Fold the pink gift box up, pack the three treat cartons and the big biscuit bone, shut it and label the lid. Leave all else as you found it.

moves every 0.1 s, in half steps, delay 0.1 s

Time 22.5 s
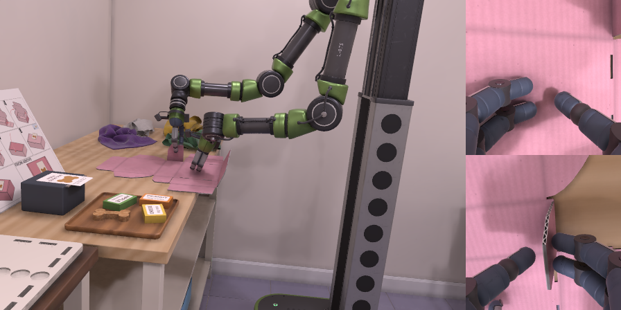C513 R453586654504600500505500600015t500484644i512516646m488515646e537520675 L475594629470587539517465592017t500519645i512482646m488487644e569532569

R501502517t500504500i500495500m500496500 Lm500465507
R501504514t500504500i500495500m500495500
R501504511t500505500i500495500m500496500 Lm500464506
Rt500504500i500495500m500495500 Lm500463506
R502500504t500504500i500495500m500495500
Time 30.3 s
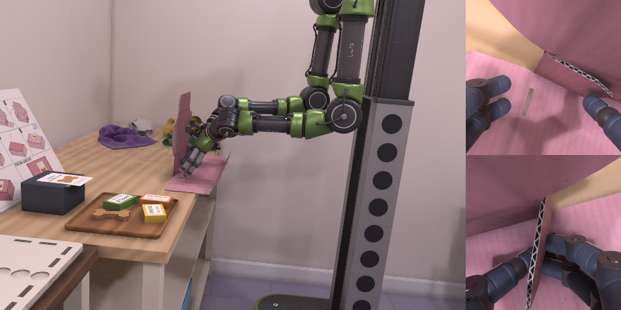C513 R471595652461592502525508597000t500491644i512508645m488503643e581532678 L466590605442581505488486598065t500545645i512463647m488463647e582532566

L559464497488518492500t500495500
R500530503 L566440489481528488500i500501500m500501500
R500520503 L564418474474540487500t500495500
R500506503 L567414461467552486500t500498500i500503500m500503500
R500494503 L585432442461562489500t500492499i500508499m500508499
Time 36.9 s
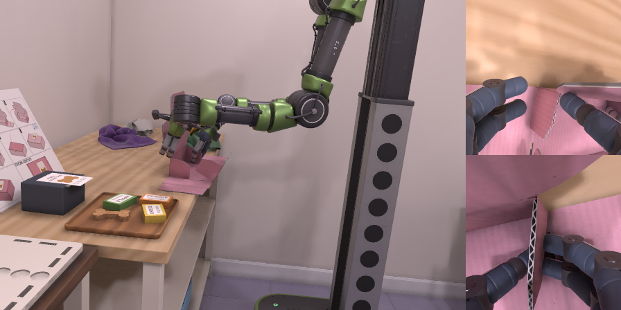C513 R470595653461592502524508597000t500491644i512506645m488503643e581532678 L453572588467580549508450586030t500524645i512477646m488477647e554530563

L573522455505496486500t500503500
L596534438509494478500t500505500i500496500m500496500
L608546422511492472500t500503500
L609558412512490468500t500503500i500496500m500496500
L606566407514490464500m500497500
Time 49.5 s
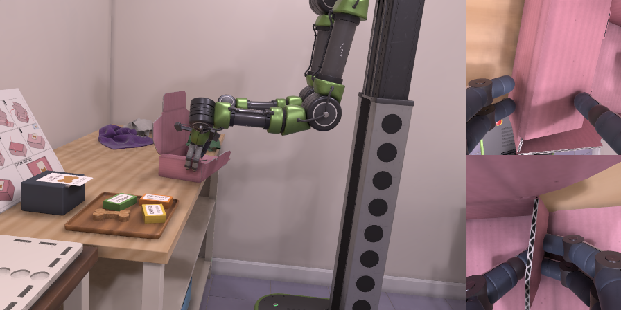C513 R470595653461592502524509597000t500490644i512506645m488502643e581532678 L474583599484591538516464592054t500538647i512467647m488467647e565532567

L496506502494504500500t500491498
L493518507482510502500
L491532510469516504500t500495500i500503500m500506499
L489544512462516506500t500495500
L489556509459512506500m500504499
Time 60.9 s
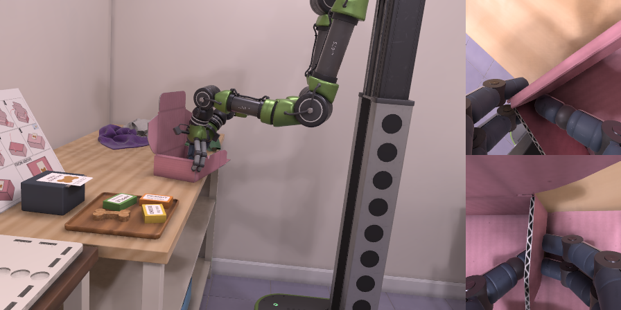C513 R469595653459591501524510596000t500490644i512506645m488502643e580532677 L475589597501592460456536582001t500502637i512479645m488489644e561531573

L502504480544516508500t500494499i500514495m500512495
L500498482549518509500t500495499i500512496m500509496
R504530498 L499494483550520510500t500497500i500508498m500505498
L498492487549522512500t500498499i500504499m500502499
L494498489534532507500t500498499i500501500m500499500
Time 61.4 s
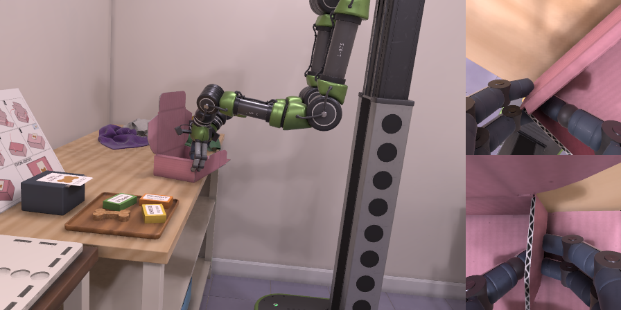C513 R469595653459591501524509596000t500490644i512506645m488502643e581532677 L475588595493599489465508593000t500506640i512484644m488494643e568532569

L491508492519544503500t500498498i500498500
L487518496506558500500t500498498i500497500m500497500
L483526498499568499500t500499498i500496500
L480532501496570499500t500499499i500498500m500498501
L479532505497566500500t500512506i500499503m500491504
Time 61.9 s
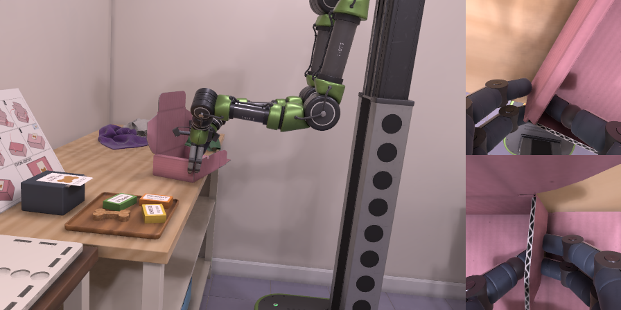C513 R469595653459591502525510596000t500490644i512506645m488502643e581532677 L474590595491600502498498600005t500508639i512481644m488491642e566532568

L480528504500552500500
L483522501503536500500i500501502m500495504
L486516498503524500500t500503501i500499500m500496502
L489512498504518498500t500493498i500503499m500503500
L489510498504514498500t500483493i500509497m500511496
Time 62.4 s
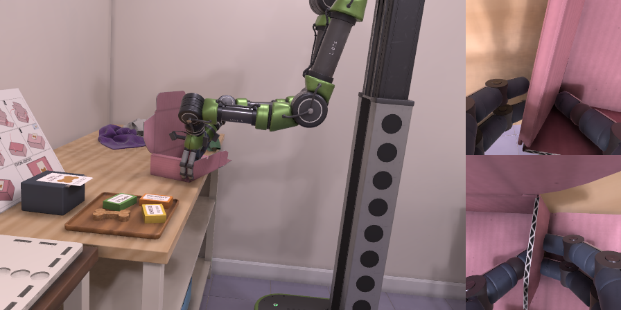C513 R469595653459591502525509596000t500490644i512506645m488502643e581532677 L471594595491600505528498596020t500519645i512479647m488484646e557530569

L489510498504512498500t500476489i500517494m500518493
Lt500479489i500518493m500518492
L493506499501506499500t500482491i500518494m500519492
hold
hold
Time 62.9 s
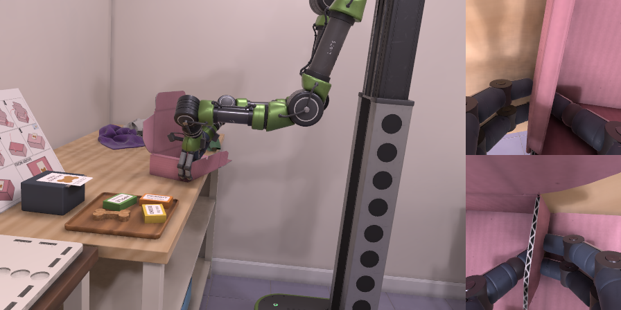C513 R469595653459591502525509596000t500490644i512507645m488502643e581532677 L470595594493599507533496594006t500510642i512484645m488489644e553530569

L496504504i500515495
hold
L496512504
L496520504
L496528504
L496534504
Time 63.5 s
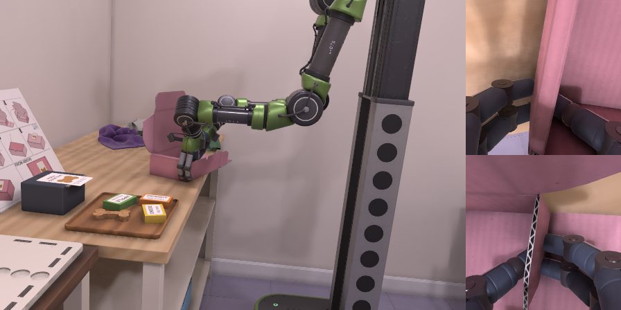C513 R469595653459591502525509596000t500490644i512507645m488502643e581532677 L470595594493600507533496594004t500509642i512485645m488490643e553530569

L497534506i500515494m500513495
hold
hold
hold
L497526506493506496500
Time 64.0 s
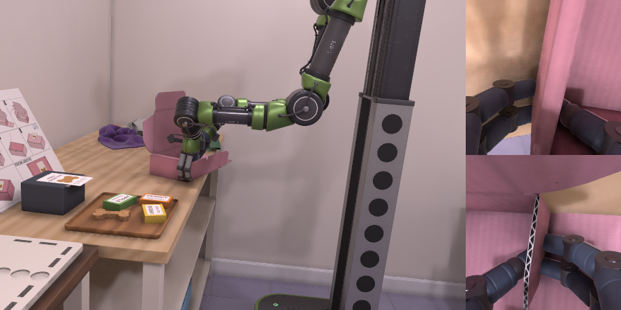C513 R469595653458591502525509596000t500490644i512507645m488502643e580532677 L470596594493600507533496594001t500507640i512487644m488492641e552529569

L496524504485508492500
L496522502478510488500
L496522502477508487500
L497524500479508487500
L496528499484506491500
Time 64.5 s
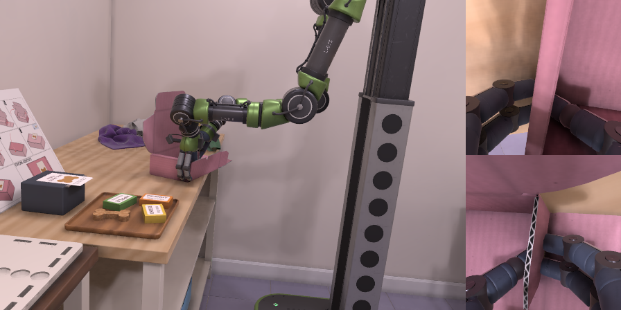C513 R469595653459591502525510596000t500490644i512506645m488502643e580532677 L470596594498600496536504593000t500507640i512487644m488492642e549529570

L497534497
L497538497491504498500
hold
hold
L498536496
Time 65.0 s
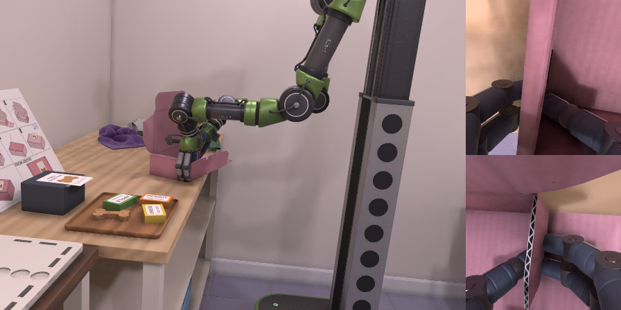C513 R469595653458591502525510596000t500490644i512506645m488502643e580532677 L470597594499600490537509592000t500506639i512486644m488491642e547528571

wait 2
R501524499 L498522496
R501518499 L498512496
R500516500501498496500 L500506497500502497500
R501514501501496496500 L503504500500500497500
R503514503500490497500 L517504502500494497500
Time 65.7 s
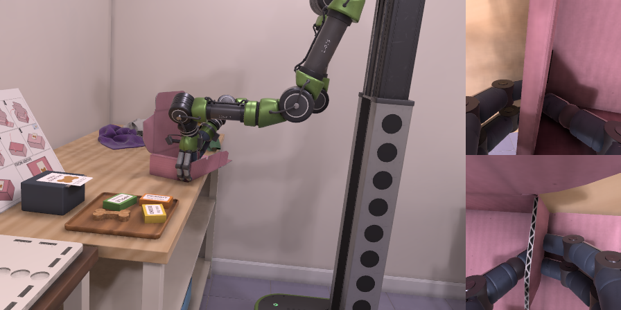C513 R469595653459591502525509596000t500490644i512506645m488502643e580533677 L470596594499599490537510592000t500506639i512486644m488492643e548528571

R503514503500482497500 L536506505500488497500
R504514504501476499500 L553506507500480497500
R506514503501474499500 L567506509500476497500
R507514504501472499500 L573506512500474497500
R509514502499470499500 L574506513500474497500
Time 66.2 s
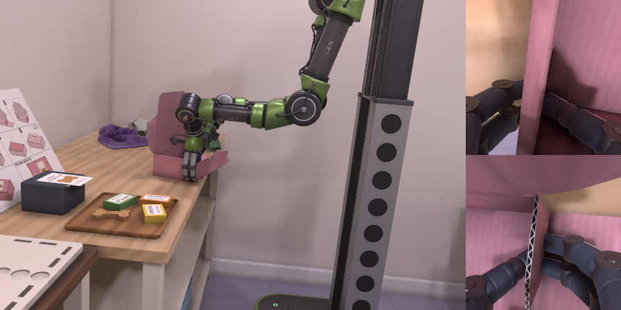C513 R469595654460592498514509599000t500490644i512506645m488502644e579532677 L475596595500600490527509596000t500505640i512486644m488491643e555530571

R507514501499472499500 L567508515501476496500
R508514500499474499500 L559508512501480496500
R507514498501480499500 L547508510501484496500
R507514498501484499500 L537508509500488497500
L526508507
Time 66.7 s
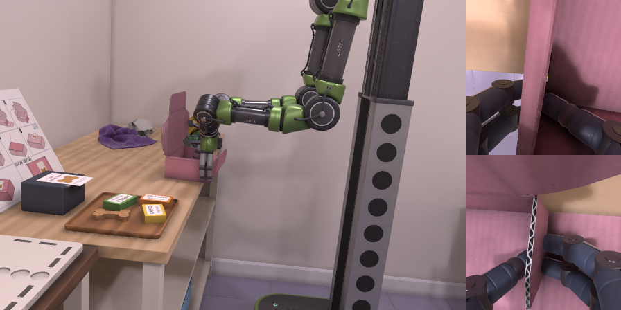C513 R470595654461591490497509600000t500490644i512506645m488503644e576532678 L487596597502600491510509599000t500505640i512486645m488491643e568532569

hold
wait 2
L509508502501502496500
hold
Rt500519491i500486494m500489495 L508506500t500490495i500513495m500511496
R506510500t500507497i500495498m500496498 L507506498511502499500t500494498i500510497m500508498
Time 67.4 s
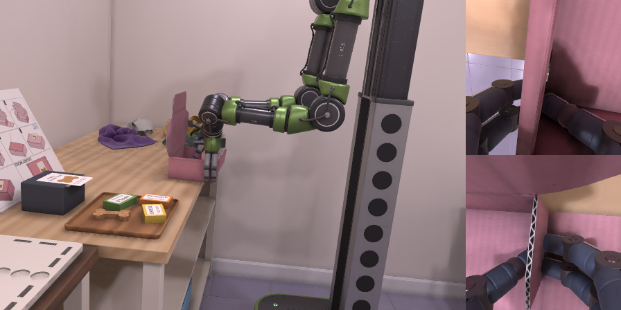C513 R470595654461591489493509599000t500490644i512506645m488503644e576532678 L489596597502600491506509599000t500505640i512486645m488491643e571532568

R506506500t500499500i500501500m500501500 L505504494523502502500t500497500i500507498m500506499
R506500500t500498500i500502500m500502500 L504502493531502504500t500498500i500506498m500504499
R507496498t500497499i500503500m500503500 L502502491534502504500t500499500i500505498m500503499
R504494498t500497499i500504500m500505501 L501504493527502503500t500499500i500504499m500502500
R501490499t500495500i500507501m500511503 Lt500499500i500503499m500501500
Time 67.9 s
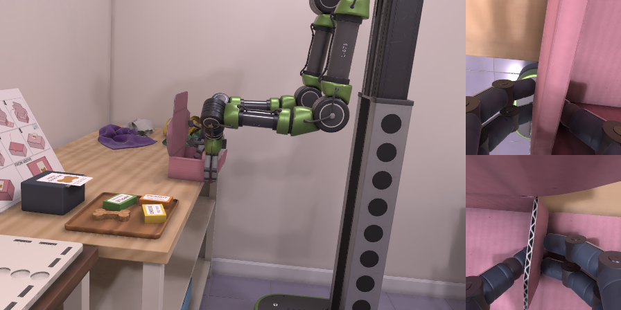C513 R471595654462592489493509599003t500487644i512509645m488504643e576532678 L489596597500600506506494600002t500508641i512486645m488492643e573532568

R504472498t500497501m500512503 Lt500499500i500502500m500499501
R506446500m500511503 Lt500497500i500503500m500500501
R510412498m500505502
R511394497497502497500m500501500
R507404477481514491500m500499500 Lt500497499i500504499m500502500
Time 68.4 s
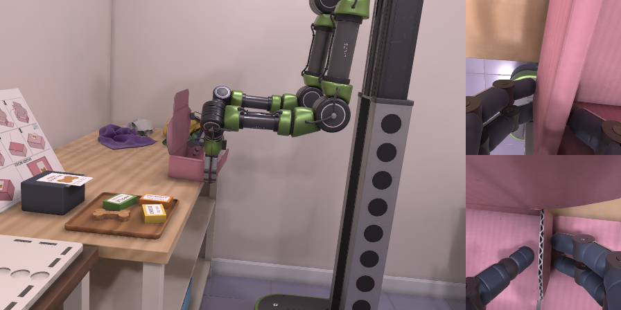C513 R471586654461592489493509599016t500483645i512515646m488517647e578532678 L489596597500599511506489599002t500508642i512486646m488491644e573532568

R500430455461530484500
R494460432442546478500t500503499i500498499m500497499
R489478420431556475500t500499500i500501500m500499500
R487488413425562473500t500502499i500498499m500498499
R488492411423562471500t500505498i500496499m500496498
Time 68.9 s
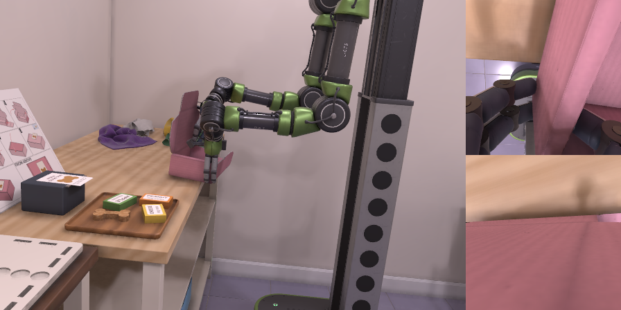C513 R471574643467590470520538591014t500484645i512515646m488515646e578532678 L489596597500599511507489599002t500508643i512486646m488491645e573532568

R490496410422564470500t500507498i500495499m500495499
R489498407423562471500t500499501i500501501m500501501
R487510397431556473500t500498501i500501501m500501501
R481518386436550475500t500492503i500503501m500503501
R469524376451538483500t500487504i500502501 Lt500500501i500508498m500506499
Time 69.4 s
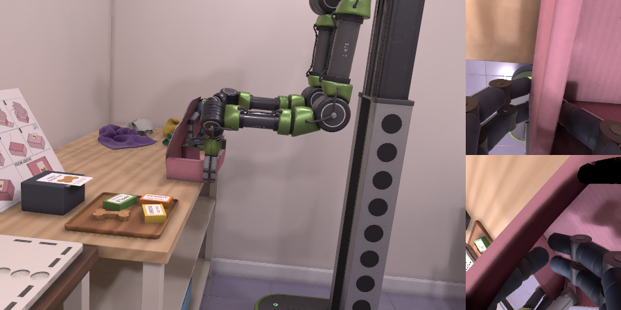C513 R468570625464575445557564551001t500494643i512513646m488513646e583532678 L488596596499599511506489599003t500506642i512482647m488489645e573532568

R469526376467522489500t500488503 Lm500505499
R472520391t500496501
R480520412493504499500t500500499 Lt500499500i500507498
R489528444t500502499
R496540472
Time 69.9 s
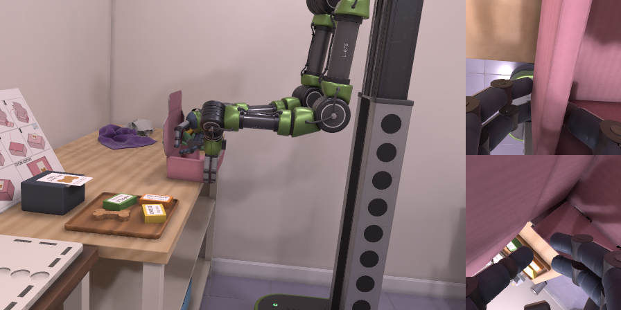C513 R462575603461567437567568530014t500483645i512515647m488514646e576532675 L488596596499599512505489599003t500507643i512483646m488490646e573532568

R498548493t500501500
R501552501 Li500503499
R503540503m500508504 Lt500497499i500504499
R500530503m500512505
Rm500517508
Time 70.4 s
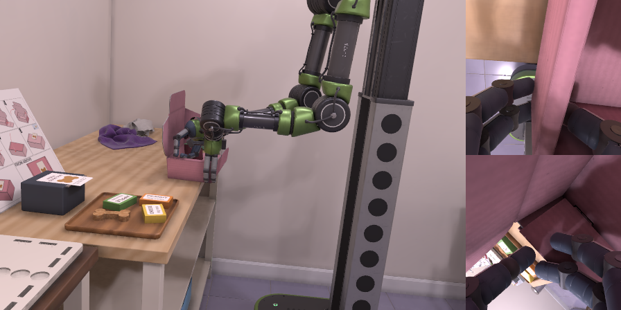C513 R462582602461566436567568530005t500484645i512515647m488498638e572532673 L488596597499599511506489599003t500507643i512484646m488490645e573532568

Rm500522510
Rm500525511
Rm500528512
Rm500531512
Rm500534513
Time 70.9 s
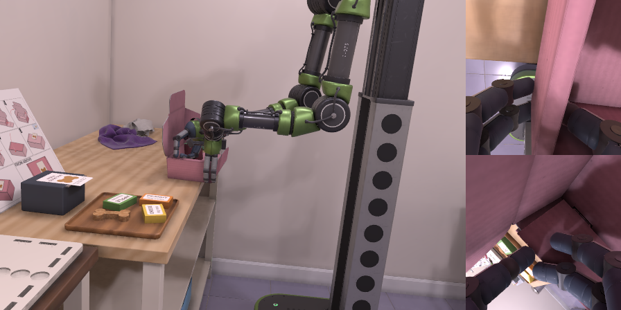C513 R462582602461566436567569529005t500484645i512515647m488497637e572532673 L488596597499599511506489599003t500507643i512484646m488490646e573532568

Rm500536513
Rt500501500m500539513
Rm500541513
Rm500544513
Rm500546512
